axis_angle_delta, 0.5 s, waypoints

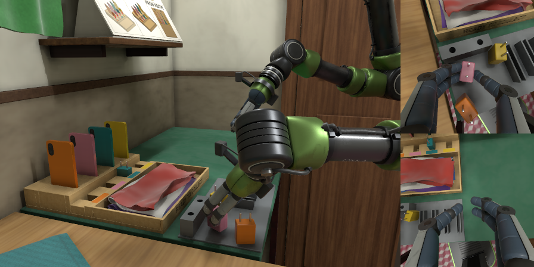R 416 -138 157, 53 -14 -84, -26 -97 0, 14, tips 0 -16 145, 12 15 146, -12 15 147. L 462 154 49, 45 -36 -82, -61 -79 1, 19, tips 0 18 145, 12 -17 147, -12 -19 147. Base. Camera 467 710 350, 6 -97 -25, -100 -6 -1

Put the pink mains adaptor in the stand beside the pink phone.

right position: 0.0 0.0 0.0; gripper: 1.5; thumb: 0.0 0.0 0.0; index: 0.0 0.0 0.0; middle: 0.0 0.0 0.0
left position: 1.1 -0.7 5.9; rotation: 0.11 -0.05 0.99 6.2; gripper: 0.4; thumb: 0.0 -1.4 -0.6; index: 0.0 1.3 -0.5; middle: 0.0 1.3 -0.4
base: 0.0 0.0 0.0
